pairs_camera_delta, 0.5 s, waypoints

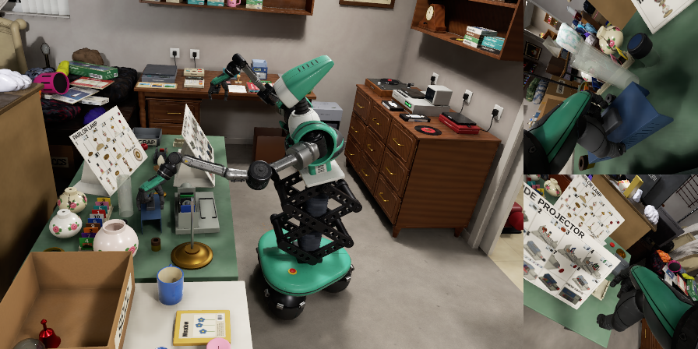R -229 -399 2140, -7 88 46, -99 0 -16, 40, tips 15 9 124, 15 84 125, 7 44 74, -10 40 66, -22 39 59. L -440 128 1613, -1 98 22, 96 -5 26, 46, tips 15 -4 124, 15 -87 125, 6 -43 70, -10 -40 62, -21 -39 56. Base. Camera 1701, 8 -88 -46

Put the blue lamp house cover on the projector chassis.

R: position x=+0 y=+0 z=+0 grip=+1 index index_x=+0 index_y=+1 index_z=+0 middle middle_x=+0 middle_y=+0 middle_z=-1 ring ring_x=+0 ring_y=+0 ring_z=+0 little little_x=+0 little_y=+0 little_z=+0 | L: position x=+5 y=-19 z=-10 grip=-15 thumb thumb_x=+2 thumb_y=-34 thumb_z=-4 index index_x=+3 index_y=+33 index_z=-5 middle middle_x=+0 middle_y=+0 middle_z=-4 ring ring_x=+0 ring_y=-1 ring_z=-5 little little_x=+0 little_y=+0 little_z=-3 | base forward=+0 left=+0 turn_left=+0.0
